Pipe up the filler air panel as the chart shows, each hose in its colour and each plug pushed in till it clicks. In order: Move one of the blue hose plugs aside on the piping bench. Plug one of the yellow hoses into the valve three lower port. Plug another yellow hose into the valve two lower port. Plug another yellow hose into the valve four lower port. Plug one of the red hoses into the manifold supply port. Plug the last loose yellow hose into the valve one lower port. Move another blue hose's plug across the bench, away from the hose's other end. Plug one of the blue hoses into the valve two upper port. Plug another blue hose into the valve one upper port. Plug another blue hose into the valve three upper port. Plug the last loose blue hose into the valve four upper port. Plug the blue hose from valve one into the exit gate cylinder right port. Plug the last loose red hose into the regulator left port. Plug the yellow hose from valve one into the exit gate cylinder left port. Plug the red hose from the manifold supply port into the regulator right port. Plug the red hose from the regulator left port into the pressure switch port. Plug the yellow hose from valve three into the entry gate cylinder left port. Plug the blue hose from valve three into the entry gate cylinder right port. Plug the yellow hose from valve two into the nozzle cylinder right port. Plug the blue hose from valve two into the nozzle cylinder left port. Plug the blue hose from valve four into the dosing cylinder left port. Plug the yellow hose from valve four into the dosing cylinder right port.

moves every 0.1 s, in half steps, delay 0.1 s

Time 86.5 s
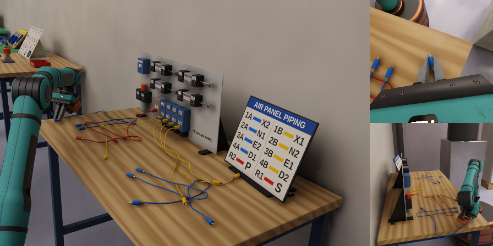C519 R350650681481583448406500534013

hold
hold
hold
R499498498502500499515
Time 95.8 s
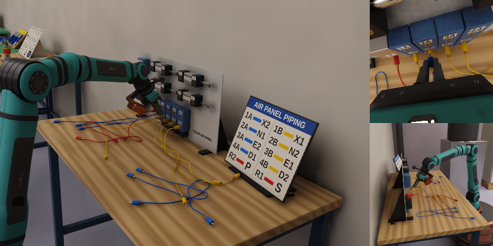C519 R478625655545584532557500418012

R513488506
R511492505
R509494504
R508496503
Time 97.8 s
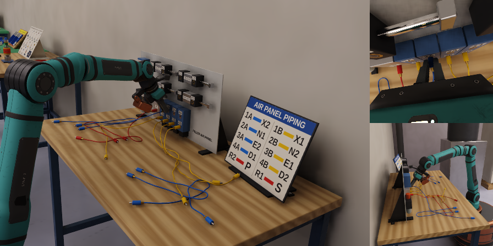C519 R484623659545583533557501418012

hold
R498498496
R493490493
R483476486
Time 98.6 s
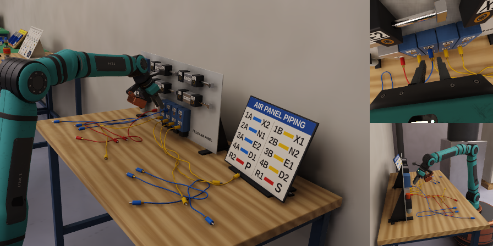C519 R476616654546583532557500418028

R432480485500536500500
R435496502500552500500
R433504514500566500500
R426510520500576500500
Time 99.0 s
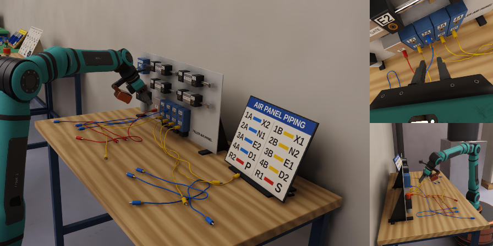C519 R465613651551583522540500408028

R420510521500582500500
R419510520500584502500
R419510521500584502500
R420510520500584504500
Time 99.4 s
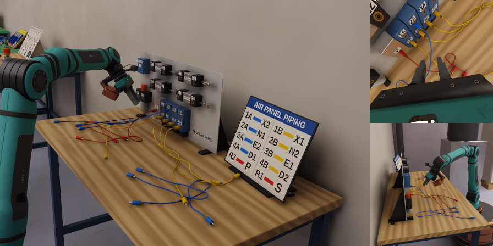C519 R450615656555583491484501401028

R419512521501584506500
R420512520506586510500
R418512522509586513500
R418510521512586513500
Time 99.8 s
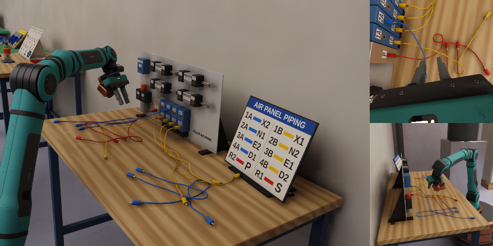C519 R435618660540586468435501424028

R418510522511584511500
R419510520511584509500
R418510522510584506500
R418510520509586504500
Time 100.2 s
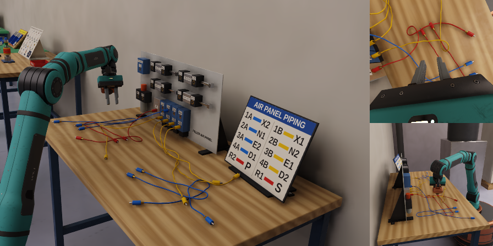C519 R422620664517590460407501462028

R418510522505586503500
R417512523502586502500
R418512522500584502500
R418510521498584502500
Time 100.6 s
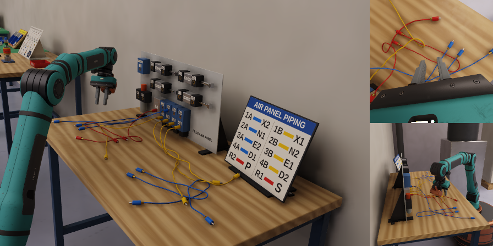C519 R404623669492592461403501523028

R420508520497582505500
R424510521496580506500
R433520518494570509500
R446536513492558512500
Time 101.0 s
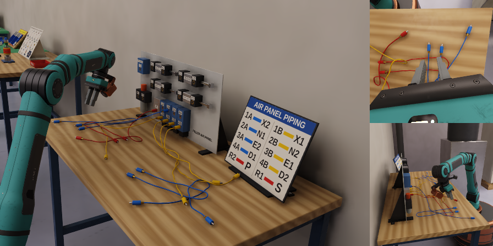C519 R390625673471590468427501568028

R462550510490540516500
R479552506492522516500
R492540501493510513500
hold
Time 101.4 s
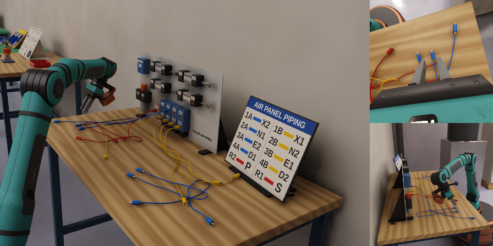C519 R384634675457585470444500583028

hold
R499496497
hold
hold
R490516493
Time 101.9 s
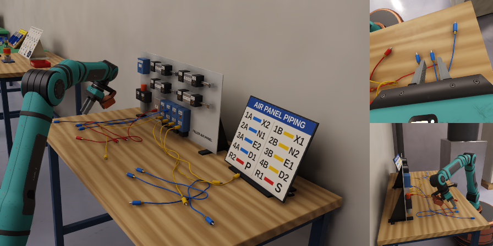C519 R384636675455584470445500584028

R480536487
R473556482
R475560483
R483554489
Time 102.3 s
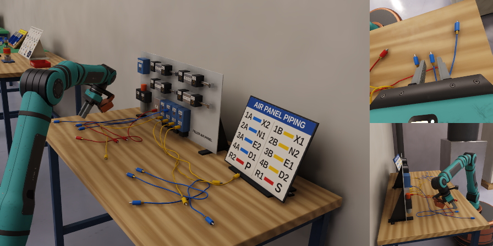C519 R381642674455584470445500583028

R491540492
R496522495
hold
hold
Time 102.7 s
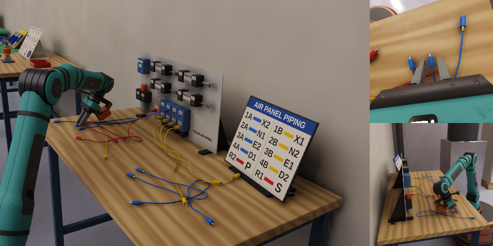C519 R379650672455584470445500584028

hold
R498496499500500500472
hold
hold
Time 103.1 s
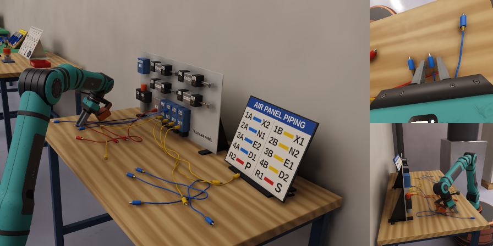C519 R379651672455584470445500584016

R499498497
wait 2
R499476497
R499452497
R499422497503500495500
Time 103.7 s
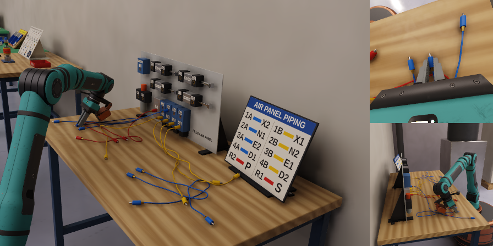C519 R379650672455584470445500584012

R501406496507498490500
R505394496512492486500
R513392494512484486500
R526400494512470486500
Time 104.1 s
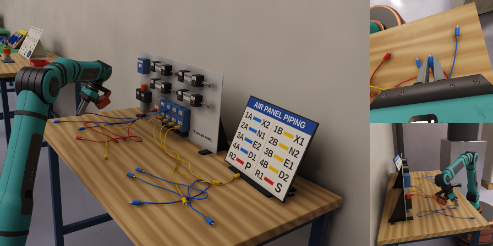C519 R379634672460587473444500583012

R539414491509458487500
R552436490509444489500
R560454488507434493500
R567474486506426495500
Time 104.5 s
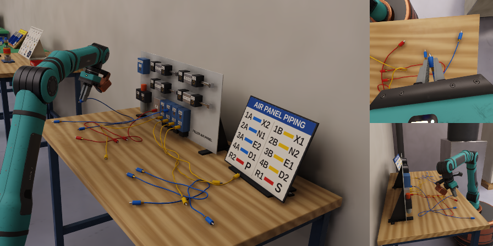C519 R386618671474592471425499566012

R570486485503422498500
R571492485502420499500
R572494486500420500500
R570494485500420498500
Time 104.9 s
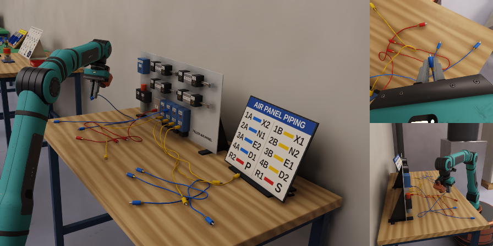C519 R397615669489593466404499529012

R571492486498422498500
R570492486494422496500
R571494486491420495500
R571494485490420493500
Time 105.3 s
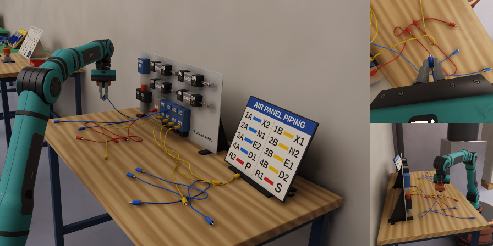C519 R412614667510593464404500473012

R571494487489420491500
R571492486488420488500
R571494487488420486500
R572492485490420484500
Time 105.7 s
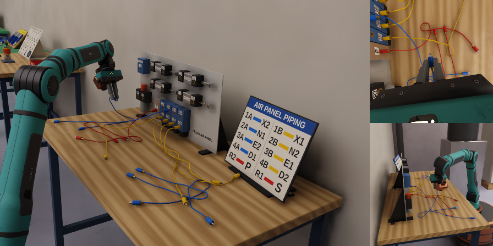C519 R426614665532589468430500429012

R572494485493420485500
R571492487498420489500
R571494488500420496500
R571492487502420499500
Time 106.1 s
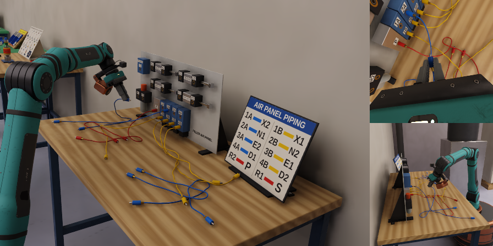C519 R439613663552584485474499404012

R571494486502422500500
R568492487504422500500
R566496489502426500500
R562504492502436500500
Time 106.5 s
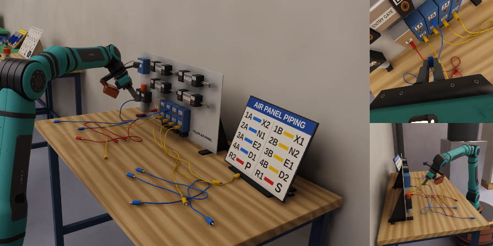C519 R453612661553584512524499403012

R558518500502450501500
R552540512503468499500
R549556520503484499500
R539558524
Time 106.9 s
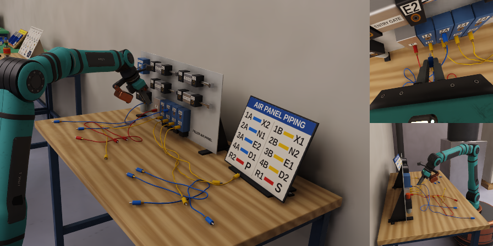C519 R463615660546584529554500416012

R529546518
R516526509500500500500
hold
hold
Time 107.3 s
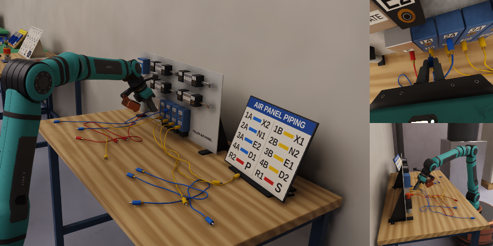C519 R470625665545584531557500418012

hold
hold
R504490501501500498500
R509482504502500497500
R513480506
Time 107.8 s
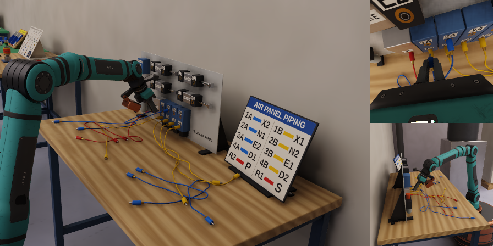C519 R471625665545584531557500418012

R511486505
R509492504
R509494504
R509494504
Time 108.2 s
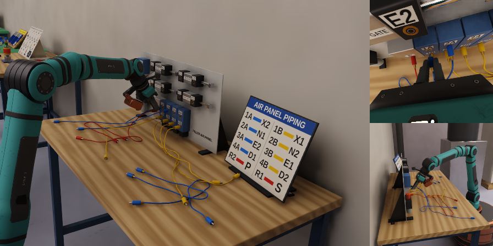C519 R473623667546583532557500418012

R509496504
R509496504
R508498506
R510498507
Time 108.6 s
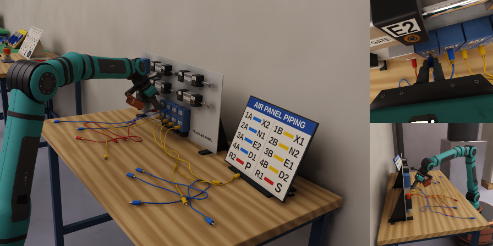C519 R475623668546583532557500418012

R510498507
R513500509
R513500509
R513500509
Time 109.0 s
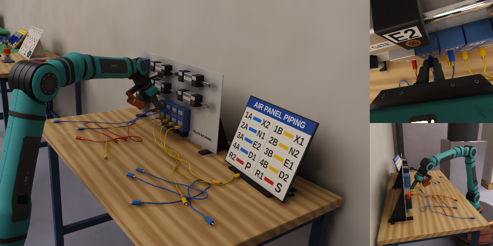C519 R476623668545584531557500418012

R507500505
R500498500
R495496497
hold
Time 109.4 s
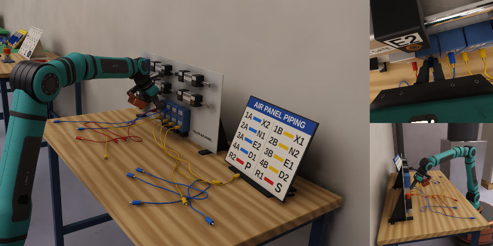C519 R476623669545584531557500418012

R496496495
R496496495
hold
hold
R496496495500500500516
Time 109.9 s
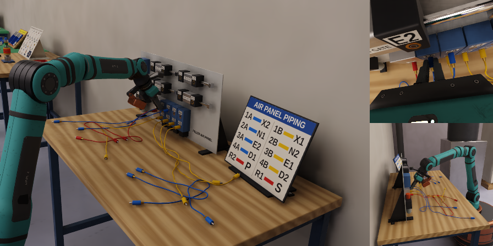C519 R476623669546583532557500418012

hold
hold
hold
R493490495
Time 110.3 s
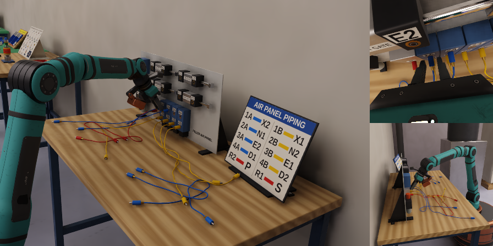C519 R476623668546583532557500418028

R483474486
R463456472
R445444459500502500500
R441448449500508500500
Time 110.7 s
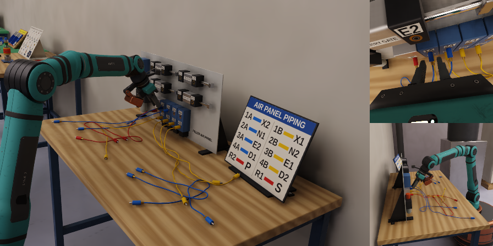C519 R472618666546583532557500418028

R450462443500522500500
R467480439500540500500
R480494433500558500500
R487504425499572502500
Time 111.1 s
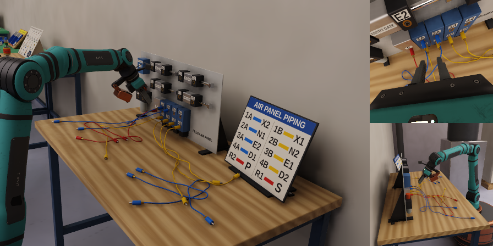C519 R463612655551583524543500410028

R489508420499582502500
R490508414499586502500
R490508412498588500500
R490508412498590500500
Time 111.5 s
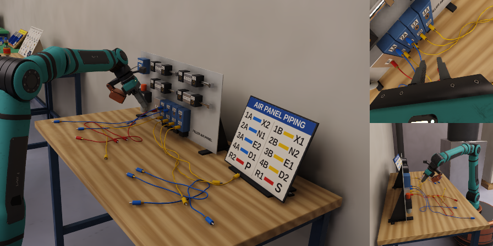C519 R461614641555583497493501400028

R489506413498590500500
R491508413498590501500
R490508412498590501500
R494508413498590501500
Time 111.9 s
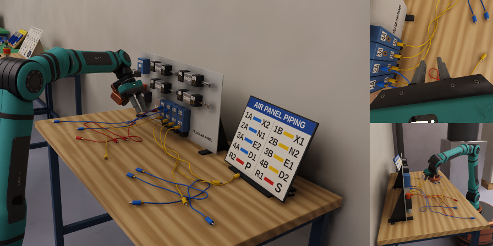C519 R460615627547583470446501416028

R495508415498590501500
R497508415499592502500
R498508418500592500500
R501508419500592500500
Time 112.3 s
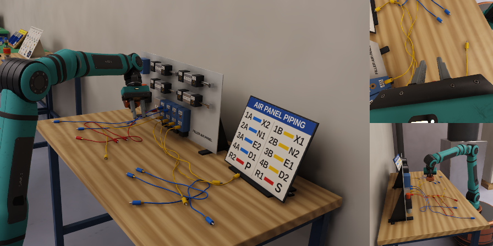C519 R459618610519583448406500466028

R504508420499592502500
R506508420500592502500
R506508422500594502500
R507506424500594500500
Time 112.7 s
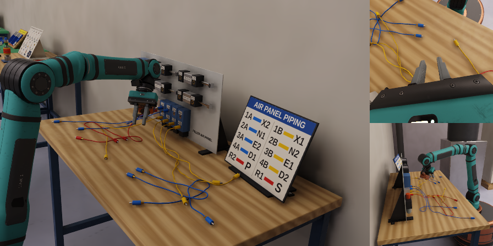C519 R460620595487584447403500524028

R511506427500592500500
R514506427500592500500
R517508428500592500500
R516508428500594500500
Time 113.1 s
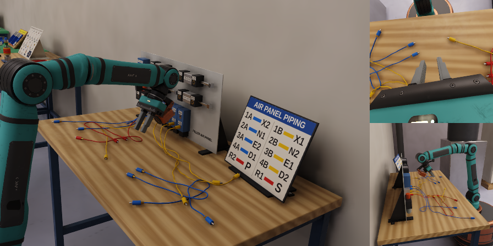C519 R462622582459584464434500575028

R518508429500592500500
R519508431501592498500
R520508431501592498500
R517508432500592498500
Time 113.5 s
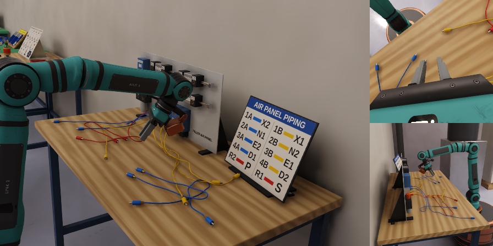C519 R466624569445584494489500599028

R518508435500586500500
R516518444500576500500
R513534453499562498500
R508548467499544498500
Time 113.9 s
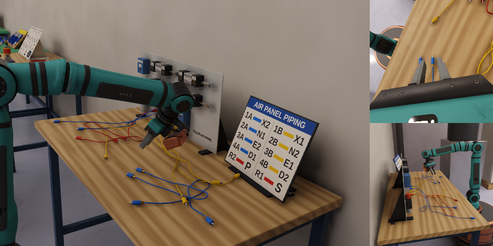C519 R469626558450583523542500591028

R504552482499524498500
R503542493499510498500
R499524498
hold
